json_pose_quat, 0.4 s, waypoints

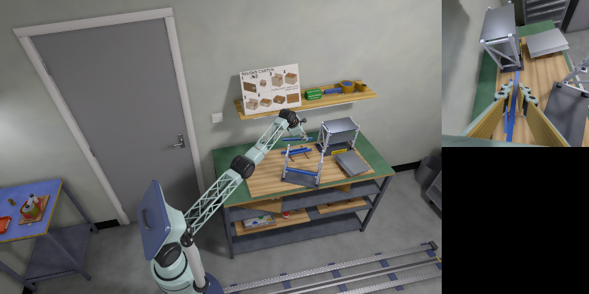R -1243 25 249, -53 17 -83, 65 71 -27, 11. Base. Camera 234 801 1678, -47 -56 -68, -72 69 -8
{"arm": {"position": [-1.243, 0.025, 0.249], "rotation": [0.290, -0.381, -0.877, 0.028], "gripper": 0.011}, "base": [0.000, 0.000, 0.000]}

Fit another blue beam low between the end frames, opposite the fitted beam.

{"arm": {"position": [-1.243, 0.024, 0.247], "rotation": [0.287, -0.381, -0.879, 0.028], "gripper": 0.000}, "base": [0.010, -0.007, 0.000]}
